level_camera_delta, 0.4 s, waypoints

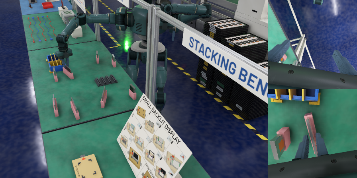R -502 876 1646, 0 100 0, 77 0 64, 18. L 206 648 1608, 0 100 0, 99 0 -11, 110. Base. Camera 960, 0 55 83, 100 0 0

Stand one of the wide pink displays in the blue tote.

R501509499501500500499 B500500500
